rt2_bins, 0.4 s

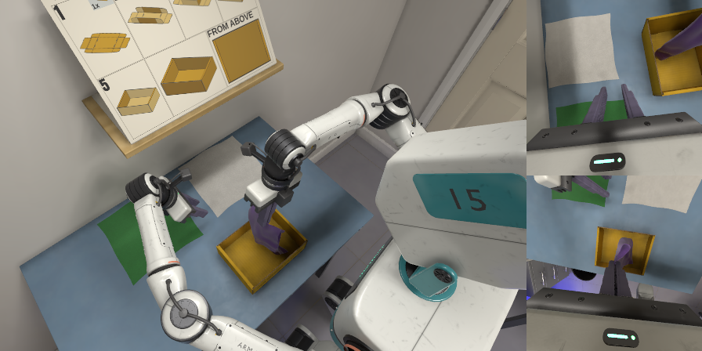R 403 70 236, 2 17 -99, -9 -98 -17, 2. L 613 132 101, -5 -43 -90, -99 11 0, 35. Base. Camera 183 332 969, 36 -41 -84, -73 -69 2

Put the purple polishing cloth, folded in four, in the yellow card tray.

0 130 148 113 130 128 128 255 128 128 128 128 128 128 186 128 128 128
